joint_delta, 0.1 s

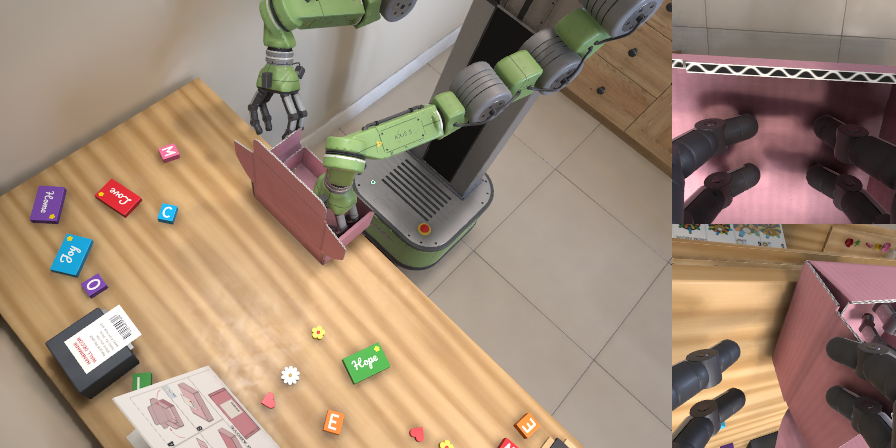R joints 13 -12 68 52 65 -105 -76, 598 -180 100, 42 45 -79, -27 89 36, 54, tips 18 -35 146, 18 35 146, -18 37 147, -18 -35 146. L joints -17 34 36 19 34 -108 -37, 625 33 16, 1 0 -100, -2 100 0, 34, tips 19 26 145, 18 -24 145, -18 -24 145, -18 24 145. Torso joints 703. Base. Camera 1129 355 1140, -40 -24 -89, -70 70 13

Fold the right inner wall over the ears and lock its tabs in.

R473608490384499442612499t500500500i500500500m500499500r500500500 L501502475501492524486507t499502502i500496502m500496502r500505502 T499 B500500500
